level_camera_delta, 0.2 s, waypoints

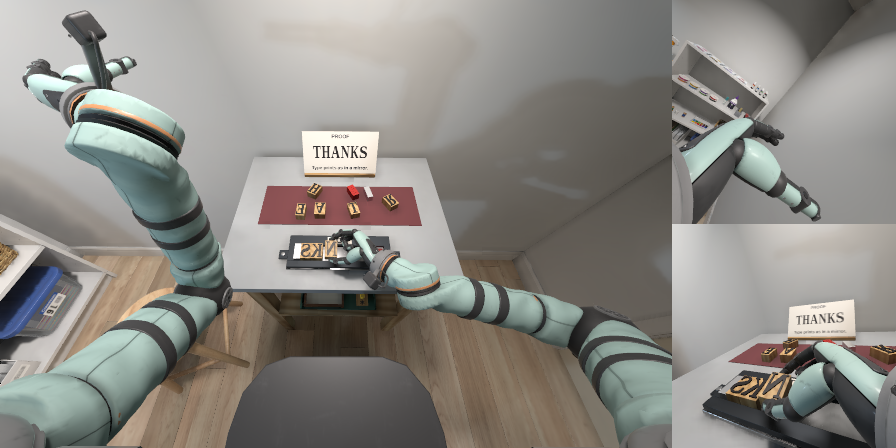R -7 462 242, -83 56 9, 1 -15 99, 22, tips 13 16 104, 13 62 105, 6 38 53. L -334 131 343, -21 3 98, 98 0 21, 81, tips 13 10 103, 18 -89 104, 3 -89 105. Base. Head 0 45. Camera 500, 0 83 56, 100 0 0

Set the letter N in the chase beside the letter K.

R499503498499500500485t502519496i502482496m500500500 L500500500 B500500500 E500500
